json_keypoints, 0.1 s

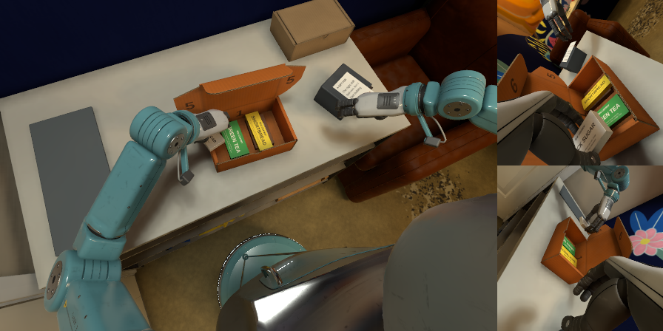R 432 -249 892, 35 -4 -94, 35 93 9, 35, tips 15 22 124, 21 72 126, 4 72 125. L 487 111 869, 28 9 -96, -29 96 0, 40, tips 16 -19 125, 21 -75 125, 4 -74 125. Base. Camera 207 145 1454, 28 -17 -95, -30 -95 8
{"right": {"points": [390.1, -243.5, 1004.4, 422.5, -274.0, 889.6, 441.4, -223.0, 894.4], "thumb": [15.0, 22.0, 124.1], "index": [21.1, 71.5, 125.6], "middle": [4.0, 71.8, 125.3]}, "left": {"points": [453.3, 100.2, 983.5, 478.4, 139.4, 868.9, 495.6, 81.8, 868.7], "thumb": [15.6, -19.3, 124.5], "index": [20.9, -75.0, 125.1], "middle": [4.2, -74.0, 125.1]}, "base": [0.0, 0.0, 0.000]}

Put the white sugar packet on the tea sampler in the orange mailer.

{"right": {"points": [390.0, -243.7, 1004.5, 422.3, -274.1, 889.7, 441.3, -223.0, 894.5], "thumb": [15.0, 22.5, 124.1], "index": [21.0, 71.4, 125.2], "middle": [3.9, 72.1, 125.5]}, "left": {"points": [459.9, 50.9, 976.5, 493.4, 76.4, 861.9, 496.7, 31.2, 861.8], "thumb": [15.2, -29.2, 123.0], "index": [20.7, -69.5, 124.4], "middle": [3.8, -67.3, 123.5]}}
